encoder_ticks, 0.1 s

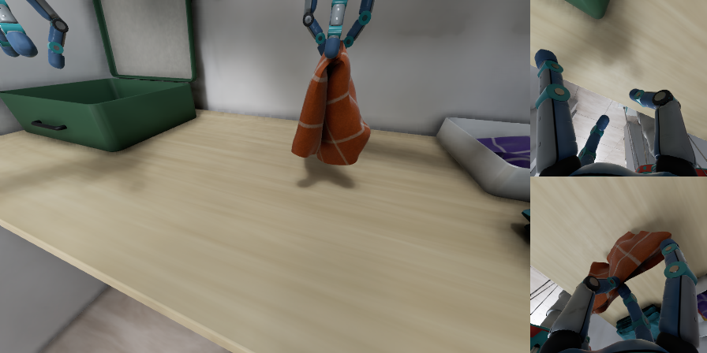R joints 110 34 -91 77 -66 83 -17, 504 -66 1014, 0 0 -100, -20 -98 0, 0, tips 0 -7 122, 75 0 122, 0 6 122, -75 0 122. L joints 81 80 -64 111 -78 93 15, 424 332 1002, 0 -1 -100, 82 -57 0, 44, tips 0 29 123, 94 0 111, 0 -29 123, -96 0 108. Torso joints 403. Base. Head 4 34. Camera 166 6 1014, 83 6 -56, 7 -100 0
3295,2439,1016,2920,1293,2990,1852,0,0,-7,122,75,0,122,0,6,122,-75,0,122,2965,2958,1318,3315,1164,3106,2223,44,0,29,123,94,0,111,0,-29,123,-96,0,108,403,0,0,2048,2095,2434

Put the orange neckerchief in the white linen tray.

3284,2472,1012,2907,1288,3003,1817,0,0,17,103,76,0,122,0,-27,90,-75,0,122,2965,2957,1318,3315,1164,3106,2224,44,0,29,123,97,0,108,0,-28,123,-97,0,108,403,0,0,2048,2095,2434
